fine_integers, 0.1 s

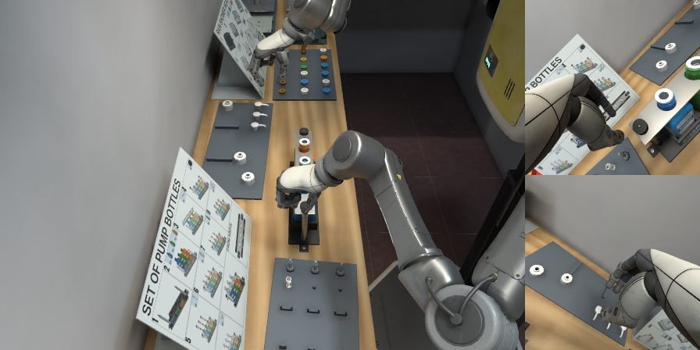R 601 -302 1082, 0 1 -100, 100 0 0, 33, tips 15 26 134, 26 75 135, 7 75 135, -11 44 71. L 532 116 1015, 5 -1 -100, -96 26 -5, 15, tips 15 -29 134, 16 -73 136, 6 -47 80, -11 -43 71. Base. Camera 550 769 1760, 6 -71 -70, -100 -4 -4
60074,-30224,108243,-22179,-22197,-64,3289,1455,2595,13379,2555,7480,13502,734,7529,13534,-1082,4377,7093,53164,11644,101517,-18851,24719,-502,1517,1497,-2887,13434,1632,-7305,13576,636,-4743,7963,-1068,-4301,7130,0,0,0

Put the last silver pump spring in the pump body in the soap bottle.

60071,-30193,108229,-22188,-22204,-42,3342,1463,2544,13382,2554,7480,13500,733,7527,13537,-1079,4334,7013,53758,15482,98439,-19021,24717,-365,1514,1513,-2882,13433,1609,-7294,13571,618,-4745,7914,-1066,-4301,7140,3,5,2
